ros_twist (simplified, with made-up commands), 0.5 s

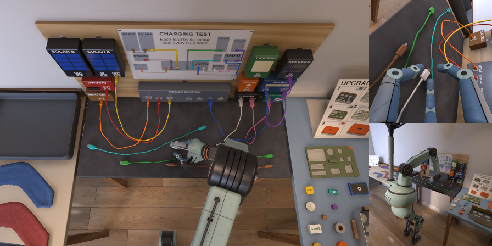R 466 84 805, 20 79 -59, 91 7 40, 31, tips 0 -24 147, 20 12 147, -21 12 147. Base. Camera 178 31 1877, 35 2 -94, 9 -100 1

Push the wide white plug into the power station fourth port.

twist: {linear: {x: 0.006, y: 0.002, z: -0.007}, angular: {x: 0.00, y: 0.00, z: 0.03}}
gripper: {position: 0.031}
thumb: {thumb_x: 0.000, thumb_y: 0.000, thumb_z: 0.000}
index: {index_x: 0.000, index_y: 0.000, index_z: 0.000}
middle: {middle_x: 0.000, middle_y: 0.000, middle_z: 0.000}
cmd_vel: {linear: {x: 0.000, y: 0.000}, angular: {z: 0.000}}
